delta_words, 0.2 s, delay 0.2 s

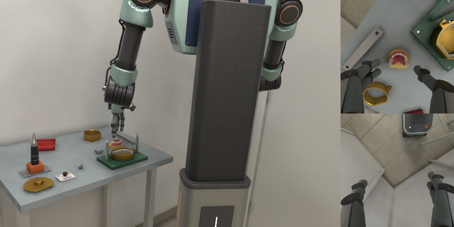R 377 277 1528, 0 100 0, -99 0 -17, 126, tips 0 -75 146, 12 74 147, -12 74 147. L -214 452 1304, 0 100 0, -9 0 -100, 71, tips 0 45 146, 12 -43 147, -12 -44 147. Base. Camera 1380, 2 26 97, 100 -8 0

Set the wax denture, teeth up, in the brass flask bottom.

R right 0 tipaway 0 L left 1 down 23 near 3 ccw 1 open 1t500500500i500500500m500500500 B500500500
